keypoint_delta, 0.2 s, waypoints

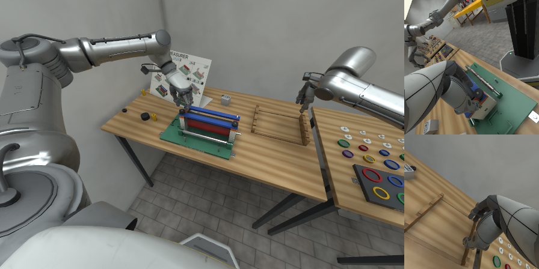R 431 361 507, 0 100 0, 35 0 94, 50, tips 13 18 134, 25 84 135, 6 84 135, -11 84 131. L -92 382 531, 1 100 1, -80 0 60, 25, tips 14 -23 134, 16 -80 136, 7 -47 80, -11 -43 71. Base. Camera 542, 0 73 68, 100 0 0

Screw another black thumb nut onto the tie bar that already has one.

R499500500503499504500499495t500499500i500500500m500500500r500500500 L498515495503500496496499502t500500500i500500500m500500500r500500500
